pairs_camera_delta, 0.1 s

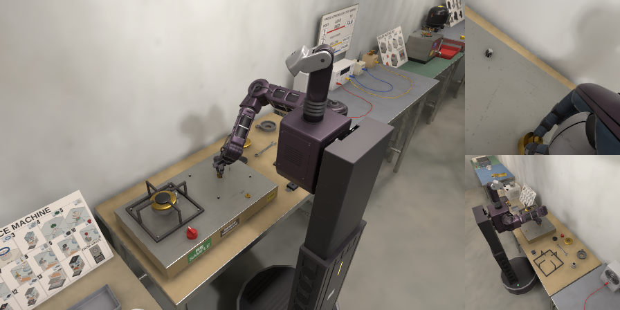R -55 77 1410, 0 80 60, -50 -52 69, 2, tips 14 30 104, 13 50 105, 5 38 53, -8 36 47, -18 35 43. Base. Camera 1030, 0 -79 -61

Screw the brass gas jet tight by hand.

position x=+0 y=+1 z=-1 rotation rx=+0.5 ry=+17.9 rz=+13.7 grip=-2 thumb thumb_x=+2 thumb_y=+12 thumb_z=-4 index index_x=+2 index_y=-12 index_z=-4 middle middle_x=+0 middle_y=+0 middle_z=+0 ring ring_x=+0 ring_y=+0 ring_z=+0 little little_x=+0 little_y=+0 little_z=+0 | base forward=+0 left=+0 turn_left=+0.0
